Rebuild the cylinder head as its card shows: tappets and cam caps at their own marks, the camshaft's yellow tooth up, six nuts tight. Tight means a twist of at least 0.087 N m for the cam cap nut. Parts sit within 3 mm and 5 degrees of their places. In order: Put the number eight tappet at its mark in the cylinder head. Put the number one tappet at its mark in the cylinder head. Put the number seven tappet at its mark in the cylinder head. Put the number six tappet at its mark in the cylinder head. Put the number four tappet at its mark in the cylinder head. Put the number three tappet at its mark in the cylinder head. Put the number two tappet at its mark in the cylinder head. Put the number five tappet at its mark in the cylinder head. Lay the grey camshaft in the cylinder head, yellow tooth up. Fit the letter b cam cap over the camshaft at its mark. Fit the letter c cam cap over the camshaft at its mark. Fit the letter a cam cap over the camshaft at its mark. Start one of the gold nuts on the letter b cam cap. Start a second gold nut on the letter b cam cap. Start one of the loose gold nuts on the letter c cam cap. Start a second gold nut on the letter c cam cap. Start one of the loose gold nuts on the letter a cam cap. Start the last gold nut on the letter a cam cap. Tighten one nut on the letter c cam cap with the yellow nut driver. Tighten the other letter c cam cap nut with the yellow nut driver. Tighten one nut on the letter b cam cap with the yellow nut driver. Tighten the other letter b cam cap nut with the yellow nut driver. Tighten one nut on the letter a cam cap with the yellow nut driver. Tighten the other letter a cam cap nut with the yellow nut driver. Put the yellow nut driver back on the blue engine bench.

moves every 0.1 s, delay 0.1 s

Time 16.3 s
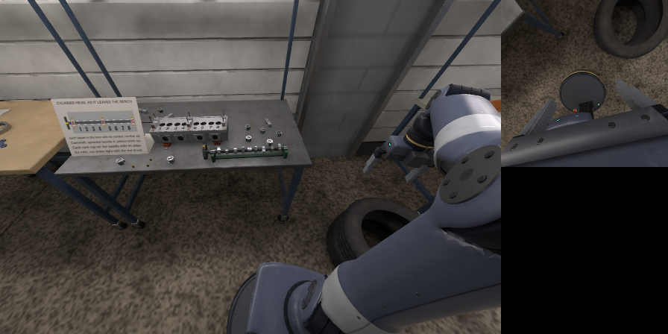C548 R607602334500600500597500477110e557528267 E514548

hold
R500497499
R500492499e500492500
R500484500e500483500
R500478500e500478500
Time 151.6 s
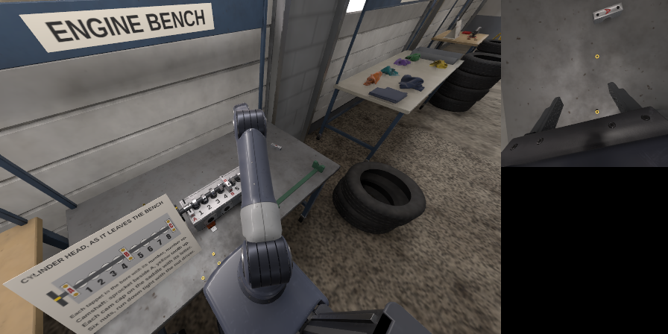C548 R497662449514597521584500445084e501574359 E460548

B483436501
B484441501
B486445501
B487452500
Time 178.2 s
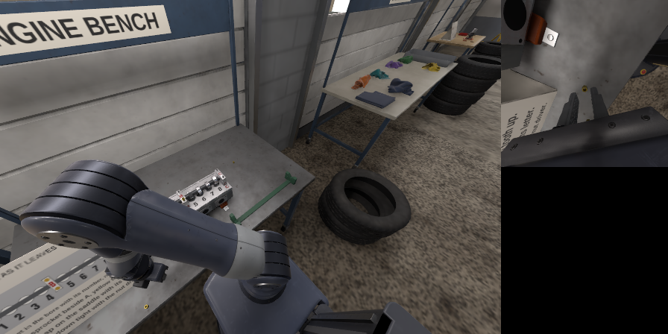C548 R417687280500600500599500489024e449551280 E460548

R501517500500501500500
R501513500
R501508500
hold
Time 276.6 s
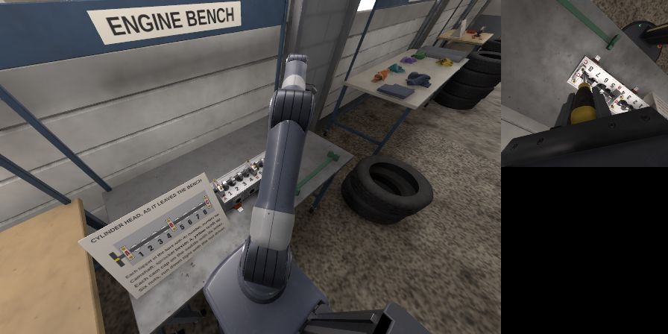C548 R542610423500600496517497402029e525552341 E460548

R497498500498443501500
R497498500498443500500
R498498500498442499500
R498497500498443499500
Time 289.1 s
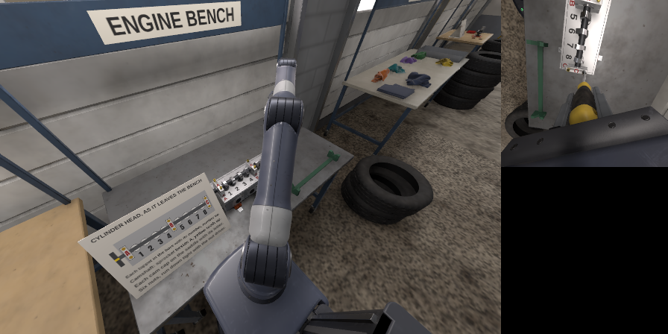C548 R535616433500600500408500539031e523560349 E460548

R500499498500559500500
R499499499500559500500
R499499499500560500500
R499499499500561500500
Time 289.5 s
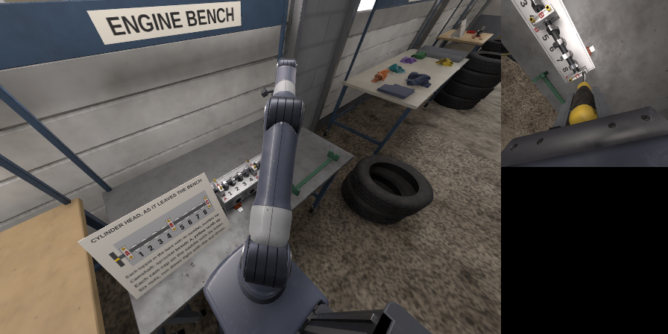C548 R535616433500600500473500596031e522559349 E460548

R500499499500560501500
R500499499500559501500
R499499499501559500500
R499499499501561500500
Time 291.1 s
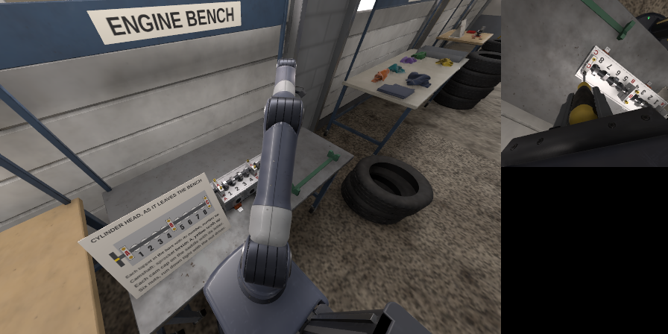C548 R535616433500600500482500402031e523560349 E460548

R500499499501560500500
R500499499501560500500
R500498499501560500500
R500498500500557500500
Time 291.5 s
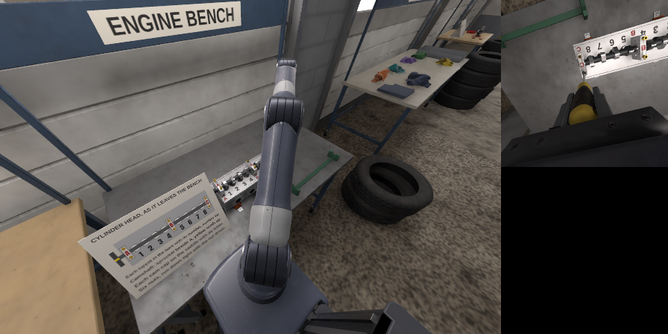C548 R535616433500600500412500452031e523559349 E460548

R500498500500536500500
R500499499
hold
hold
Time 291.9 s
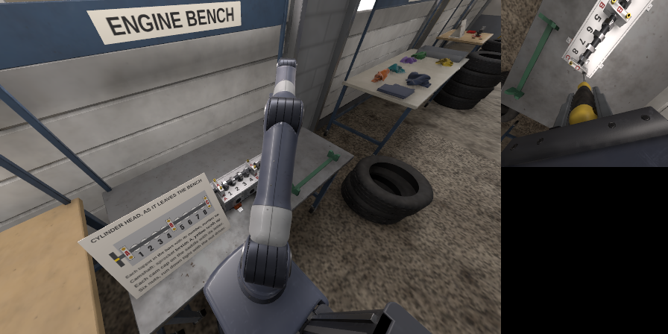C548 R535616433500600500400500493031e523560349 E460548

R500499499500500500513
hold
hold
hold
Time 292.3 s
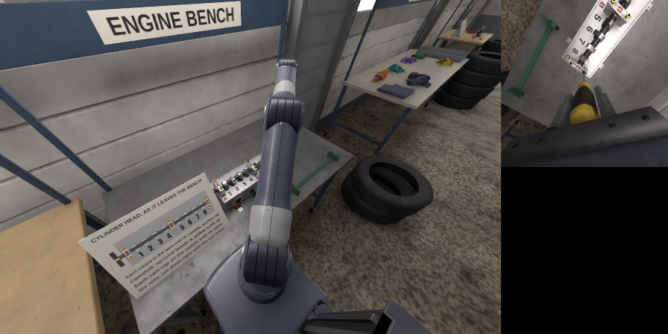C548 R535616433500600500400500493043e523560349 E460548

R500499499500496499500
R500499499500475499500
R499499499500453500500
R500500499500442500500
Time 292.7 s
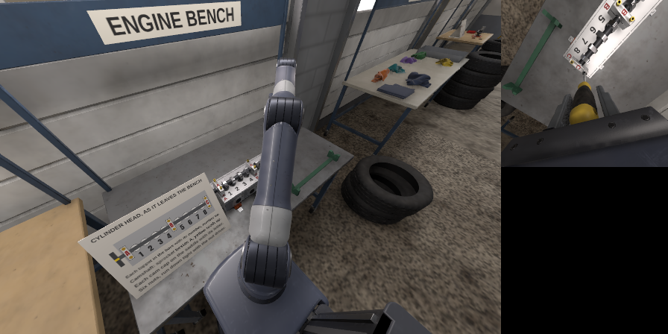C548 R535616433500600500405500468044e522560349 E460548

R500500499500440500500
R500499499500439500500
R500499499500440500500
R500499498500441500500
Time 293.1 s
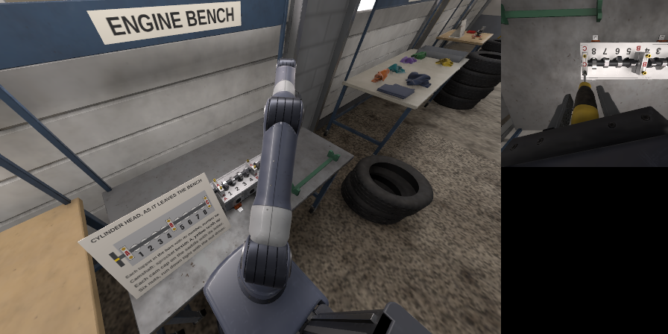C548 R535616433500600500466500406044e522560349 E460548

R500499498500441500500
R500499499500440500500
R500499499500439500500
R500499499500440500500
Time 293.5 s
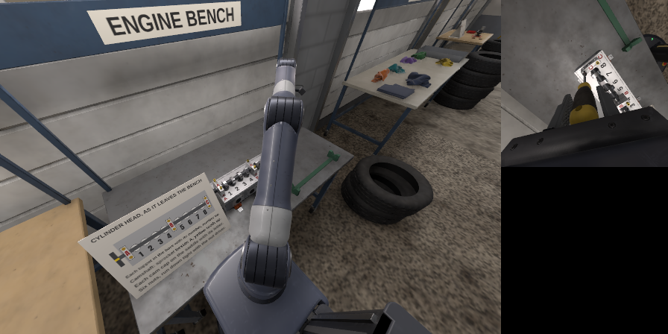C548 R535616433500600500551500414044e522559349 E460548

R500499499500440500500
R500500499500440500500
R500500499500439500500
R500499499500440500500
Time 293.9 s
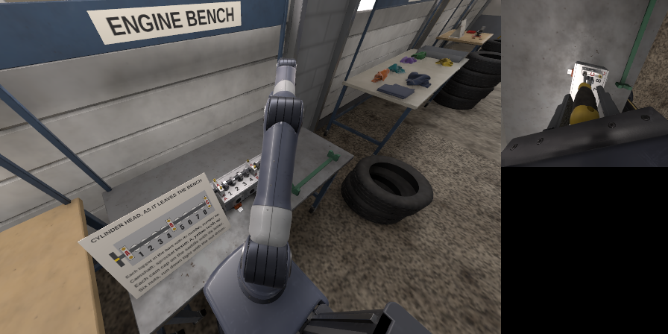C548 R535616433500600500597500476044e523559349 E460548

R500499499500440500500
R500499499500441499500
R500499499500439499500
R499499499500439500500
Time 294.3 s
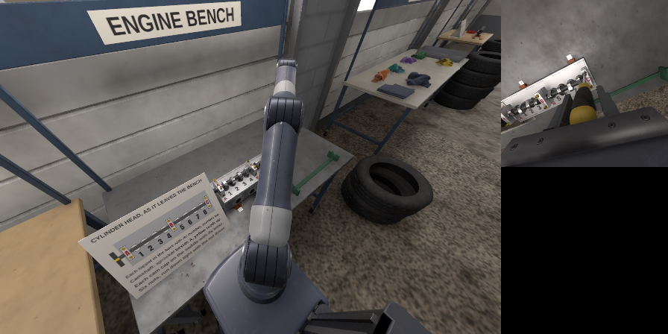C548 R535616433500600500572500569044e522559349 E460548

R500499499500440500500
R500499498500440500500
R500499498500440500500
R500499499500440500500
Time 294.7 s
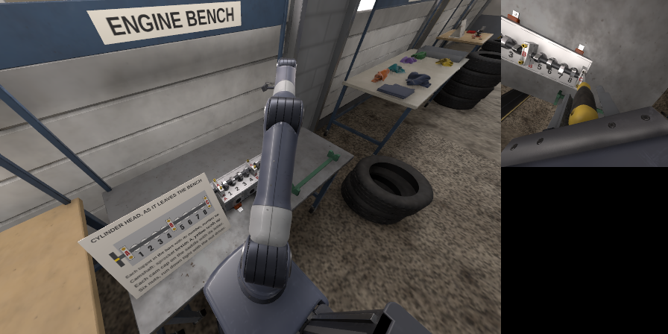C548 R535616433500600500491500600044e523560349 E460548

R500499499500439500500
R500499499500439500500
R499499499501445500500
R499500499501465500500
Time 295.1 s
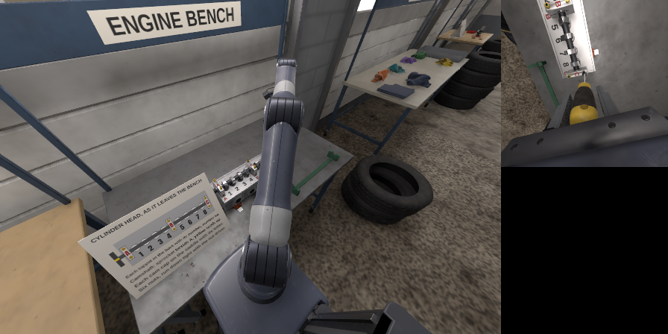C548 R535616433500600500417500555044e523560349 E460548

hold
R500499499500498500500
hold
hold
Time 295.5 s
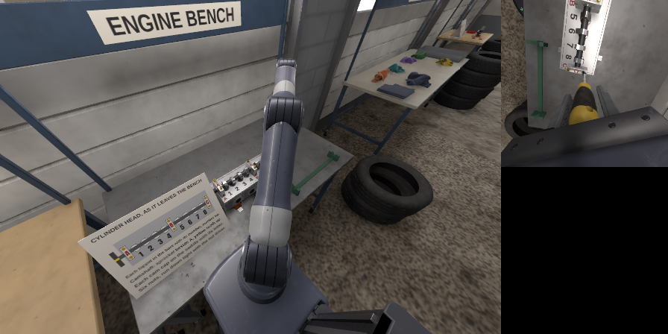C548 R535616433500600500407500537044e522559349 E460548

R500499499500501500460
R500499499500501500460
R500499499500500500462
hold
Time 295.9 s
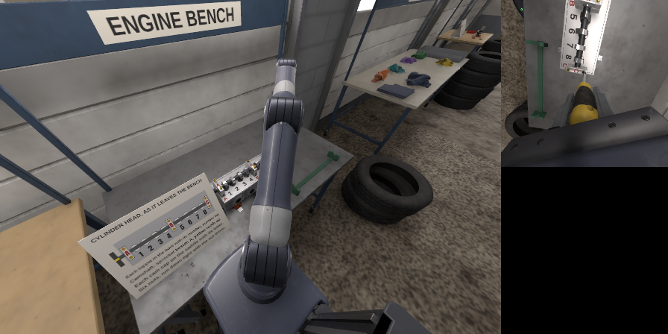C548 R535616433500600500407500537033e523560349 E460548

R500499499500504500500
R500499499500525500500
R500499498500547500500
R500499498500558500500
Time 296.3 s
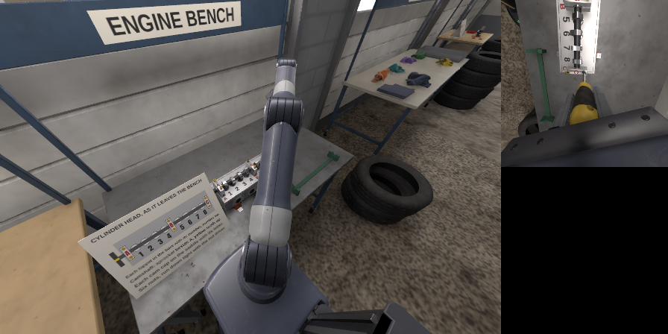C548 R535616433500600500426500567033e523560349 E460548

R500499499500560500500
R500499499500560500500
R499499499500561500500
R499499499500561500500
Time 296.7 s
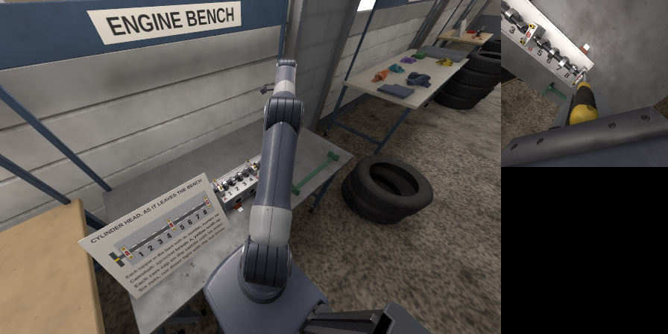C548 R535616433500600500506500600033e522559349 E460548

R500499499500560501500
R500499499501561501500
R499499499501560501500
R499499499500561500500
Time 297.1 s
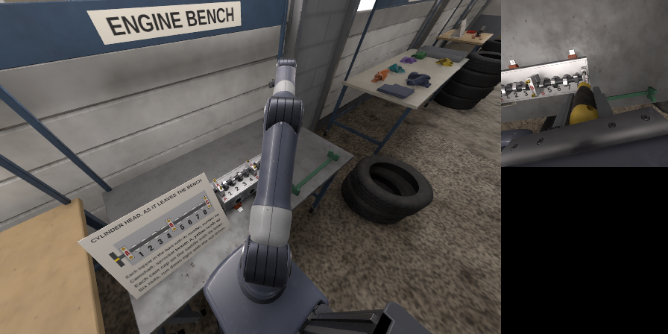C548 R535616433500600500582500558033e522559349 E460548

R499499499500561501500
R500499499501560501500
R500499499501559501500
R500499500501560501500
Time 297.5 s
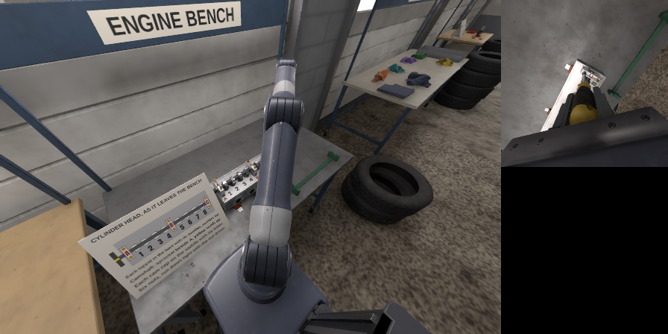C548 R535616433500600500596500471033e522560349 E460548

R499499500501559500500
R499499500501560500500
R500499499501560500500
R500499499501561501500
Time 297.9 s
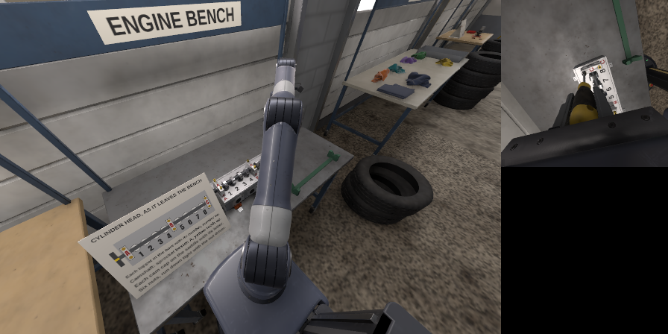C548 R535616433500600499538499408033e522560350 E460548

R500499499501561500500
R500499500501559500500
R500499500501561500500
R500499500501561500500
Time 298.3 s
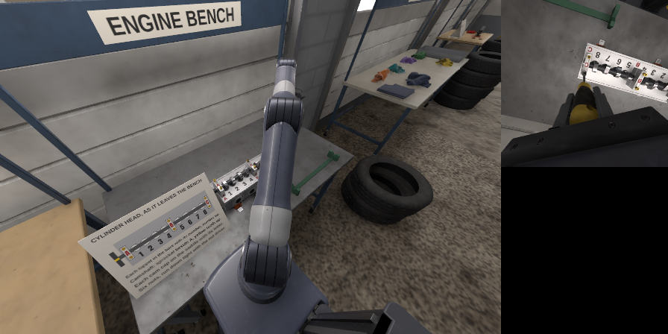C548 R535616433500600499462499408033e523560349 E460548

R500499499501561500500
R500499499501560500500
R500499499501556500500
R500499500500535500500
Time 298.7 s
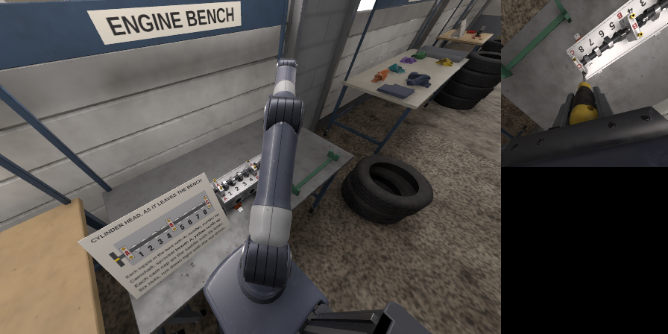C548 R535616433500600500402500482033e523559349 E460548

R500499500500513499500
hold
R500499499501500500500
hold
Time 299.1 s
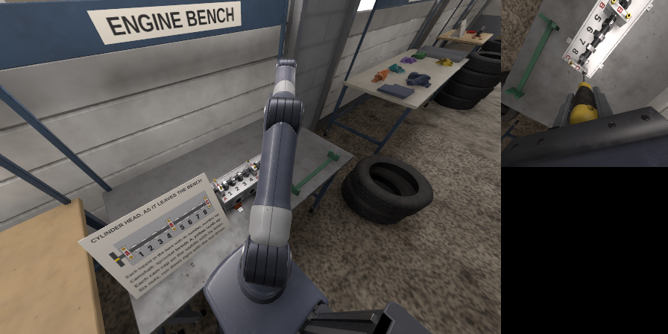C548 R535616433500600500400500493033e523560349 E460548

hold
R500499499501500499512
hold
R501499499500500500500
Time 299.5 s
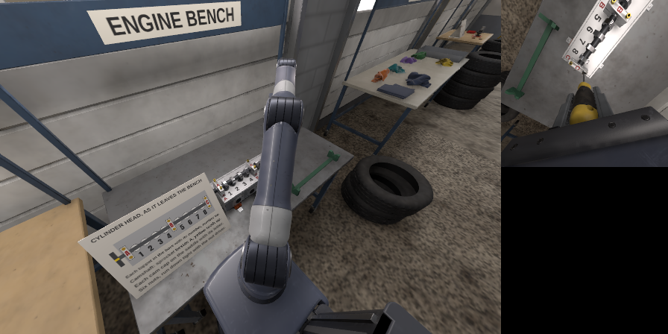C548 R535616433500600500400500493033e522559349 E460548

R501499500
hold
hold
R499499498501496500500
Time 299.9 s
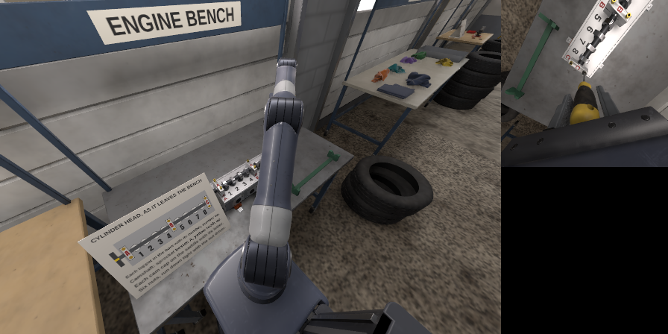C548 R535616433500600500400500493045e523560350 E460548

R499499499501477500500
R500499499500457499500
R500500499500447499500
R500499499500444500500
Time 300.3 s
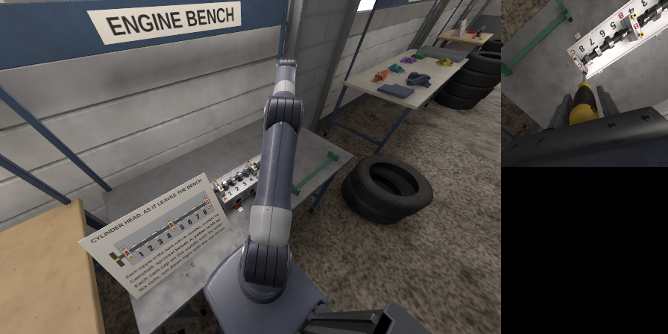C548 R535616433500600500417500444045e522559349 E460548

R500499499500444500500
R500500499500446500500
R500499499500446500500
R500499499500446500500
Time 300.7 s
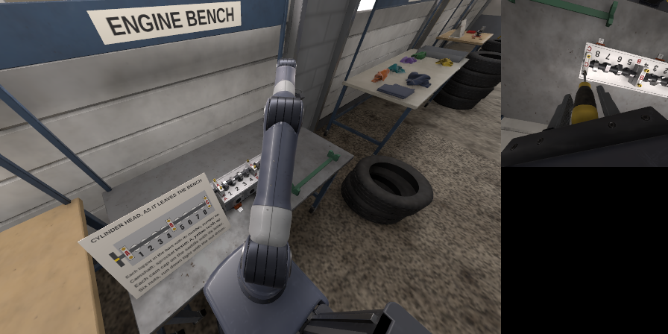C548 R535616433500600500475500403045e522559349 E460548

R500499499500445500500
R500499498500445500500
R500499498500444500500
R500499499500444500500
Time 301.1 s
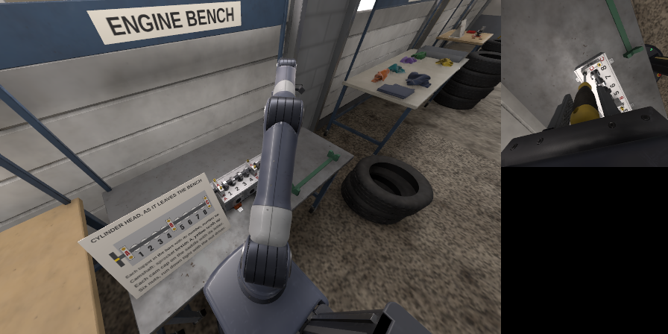C548 R535616433500600500563500422045e523559349 E460548

R500499499500445500500
R500500499500445500500
R500499499500444500500
R500499499500444500500
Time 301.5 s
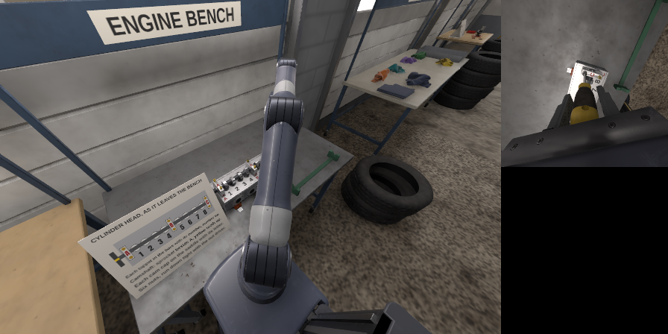C548 R535616433500600500600500492045e523560349 E460548

R500499499500444499500
R500500498500445499500
R499499498500446500500
R500499499500446500500
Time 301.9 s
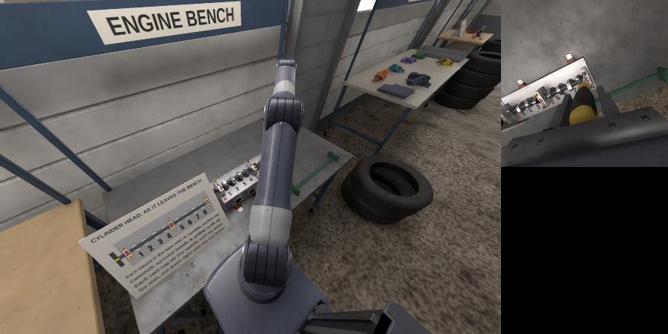C548 R535616433500600500573500568045e522559349 E460548

R500499499500445500500
R500499499500449500500
R500499499500467500500
R500499499500488500500
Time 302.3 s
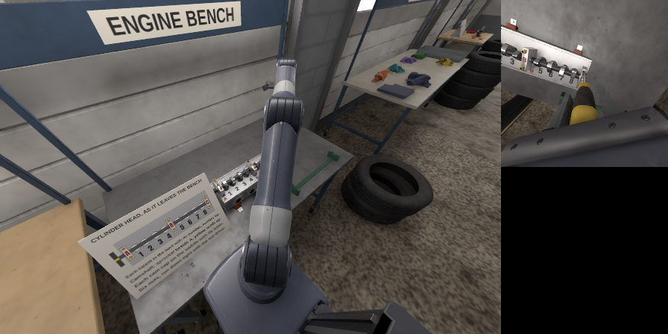C548 R535616433500600500514500599045e523560349 E460548

hold
hold
R500499499501500500460
R500499499501500500460
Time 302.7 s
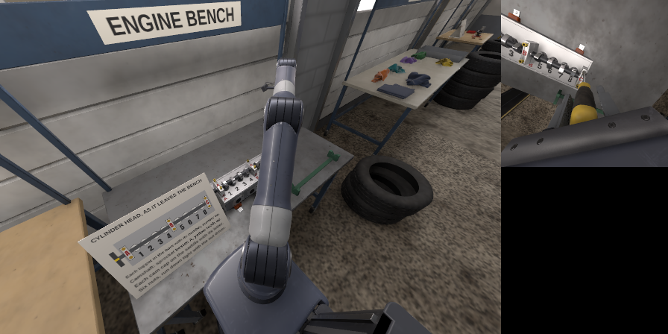C548 R535616433500600500512500599044e522559349 E460548

R500499499500500500460
R500500499500500500465
R500500499500504500500
R500500499500523500500
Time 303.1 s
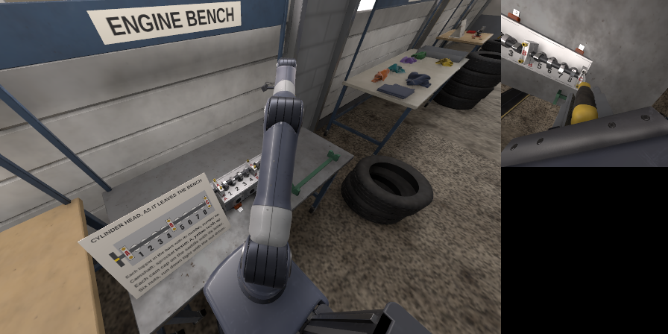C548 R535616433500600500514500599033e523559349 E460548

R500500499500543500500
R499500499500553500500
R499500499500555500500
R499500499500554501500
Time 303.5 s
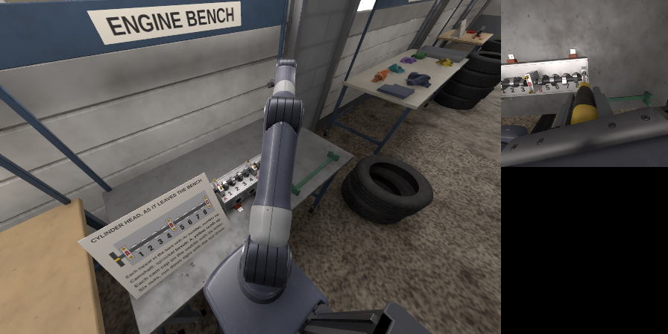C548 R535616433501600500576499566033e522559349 E460548

R500500499500555501500
R500500499500554501500
R499500499501554501500
R499500499501555500500
